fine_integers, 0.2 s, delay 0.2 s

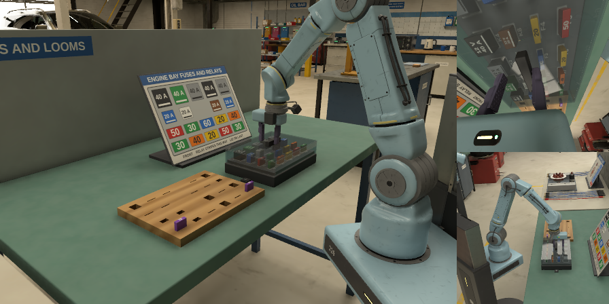R 244 -370 96, -1 -1 -100, -66 75 0, 45. Base. Camera 576 676 429, -16 -93 -33, -99 17 0
24436,-36989,9552,11035,-29297,133,4464,0,0,0

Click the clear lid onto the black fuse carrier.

24293,-36891,12218,11027,-29304,140,4464,-11,-20,0
